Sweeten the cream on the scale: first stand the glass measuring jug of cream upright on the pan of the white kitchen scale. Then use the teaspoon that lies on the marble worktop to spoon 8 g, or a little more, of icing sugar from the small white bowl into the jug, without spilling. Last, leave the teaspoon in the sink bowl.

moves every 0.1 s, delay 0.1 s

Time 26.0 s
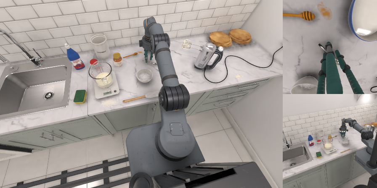C560 R511680442500600506539494592041e521597380

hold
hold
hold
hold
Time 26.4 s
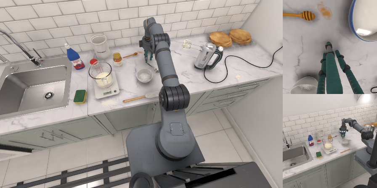C560 R510680442499600506539494592041e521597380

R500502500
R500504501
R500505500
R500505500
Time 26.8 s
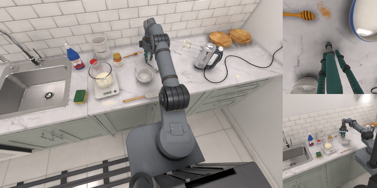C560 R510681442499600507539494592041e521598380

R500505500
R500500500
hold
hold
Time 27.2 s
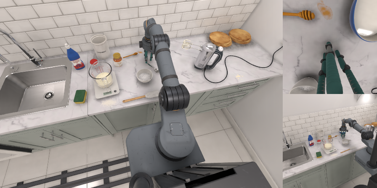C560 R510681442499600506539494592041e521598380

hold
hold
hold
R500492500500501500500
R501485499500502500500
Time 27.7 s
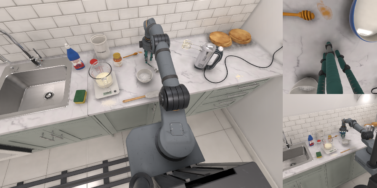C560 R510681442499600506539494592041e521598380

R504487497499506500500
R506494495498511500500
R507499495498513500500
R507499495498513500500
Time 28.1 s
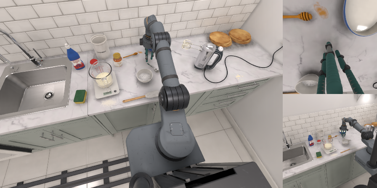C559 R512677441500600505547496588041e522595380

R507499495498513501500
R507499494498513501500
R508499494498512500500
R507499494499512500500
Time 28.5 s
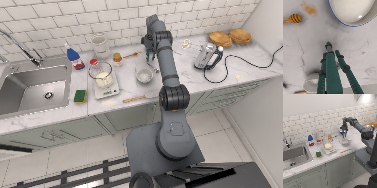C560 R515676439500600502564498577041e524593380

R506499494499513500500
R505500495498512500500
R504506497498507500500
R502512498499503500500
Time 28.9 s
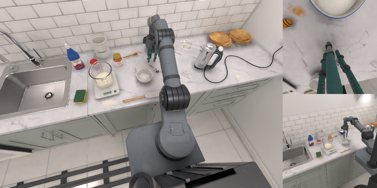C559 R518676437500600500577500564041e525591379

R501509499
R500503500
hold
hold
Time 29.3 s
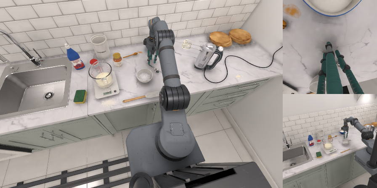C560 R518679436500600499579500561041e525592379

R499501500
R500503500
R500504500
R500504500
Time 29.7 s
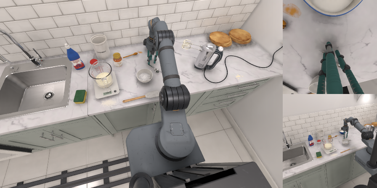C560 R518680436500600499579500562041e525592380

R500504500
R500505500
R500500500
hold
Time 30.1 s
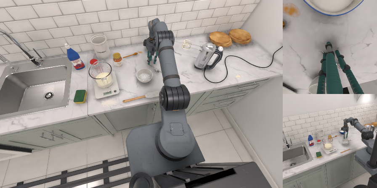C559 R518681436500600499579500561041e525593380

hold
hold
hold
hold
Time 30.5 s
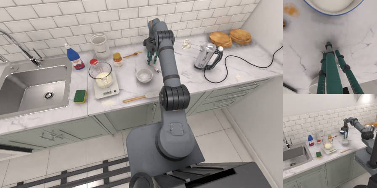C560 R518681436500600499579500561041e525593380

hold
hold
R500500500501500500500
R500494500
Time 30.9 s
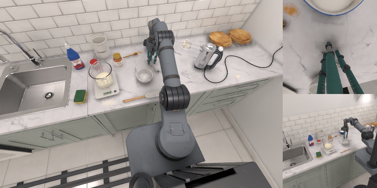C560 R518681436500600500579500561041e525593380

R500487499
R501480494
R502478487500501500500
R504482478
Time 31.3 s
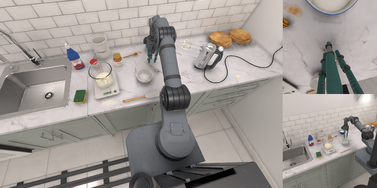C560 R518675434500600501579500561041e526587378

R505489473499502500500
R503494477
R502496484499501500500
R501498491
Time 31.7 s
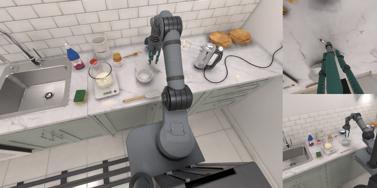C559 R520670425500600501580500560041e528573371

hold
hold
hold
R500506500500499500500
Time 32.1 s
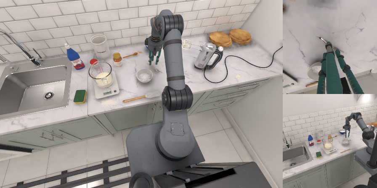C560 R520670423500600500580500560041e528571370

R501513499500498500500
R502518498500497500500
R502519498
R501517499500499500500
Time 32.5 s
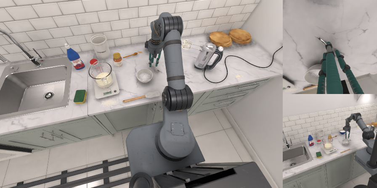C560 R521676423500600500578500562041e528573371

R500513500
R500507500
hold
hold
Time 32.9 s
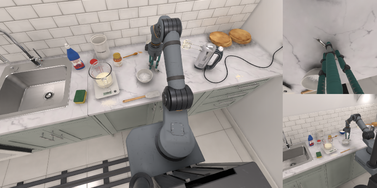C560 R521681423500600500578500562041e528576373

R500500500
R500502501
R500504501
R500504500
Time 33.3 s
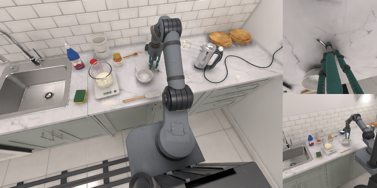C560 R521681423500600500578500562041e528576373

R500504500
R500505500
R500500500
hold
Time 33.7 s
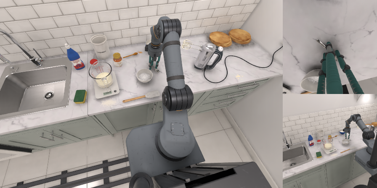C559 R521682423500600500578500562041e528577374

hold
hold
hold
hold
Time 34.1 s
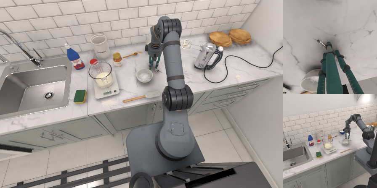C560 R521682423500600500578500562041e528577373

R500500500500500500467
hold
R500501500
hold
hold
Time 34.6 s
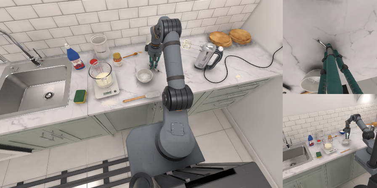C560 R521682423500600500578500562019e528577373

R500500500
hold
hold
hold
